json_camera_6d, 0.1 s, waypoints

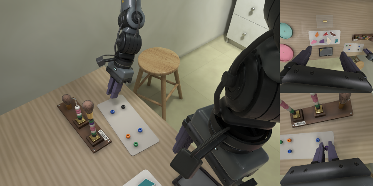R -103 1 973, -33 82 48, -62 -56 54, 16. L 95 128 413, -17 65 74, -44 -72 53, 94. Base. Camera 759, 0 -70 -71
{"right": {"position": [-0.103, 0.001, 0.973], "rotation": [-0.711, 0.120, -0.693, -0.624, -0.563, 0.542], "gripper": 0.016}, "left": {"position": [0.095, 0.128, 0.413], "rotation": [-0.881, 0.239, -0.409, -0.443, -0.721, 0.533], "gripper": 0.094}, "base": [0.000, 0.000, 0.000]}

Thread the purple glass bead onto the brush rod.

{"right": {"position": [-0.131, -0.006, 0.931], "rotation": [-0.711, 0.120, -0.692, -0.623, -0.564, 0.542], "gripper": 0.013}, "left": {"position": [0.095, 0.128, 0.412], "rotation": [-0.881, 0.239, -0.409, -0.443, -0.720, 0.534], "gripper": 0.094}, "base": [0.000, 0.001, 0.000]}
